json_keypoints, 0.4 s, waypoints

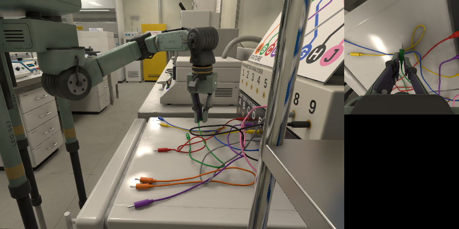R 655 57 69, 4 9 -100, 93 -36 0, 10. Base. Camera 638 -609 309, -12 94 -33, 99 13 0
{"arm": {"points": [650.1, 45.8, 188.4, 640.4, 62.0, 68.9, 668.7, 51.0, 69.0]}, "base": [0.0, 0.0, 0.000]}

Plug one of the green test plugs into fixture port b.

{"arm": {"points": [671.0, 84.0, 208.4, 674.9, 98.3, 88.9, 686.2, 81.8, 89.0]}, "base": [0.3, 0.0, 0.000]}
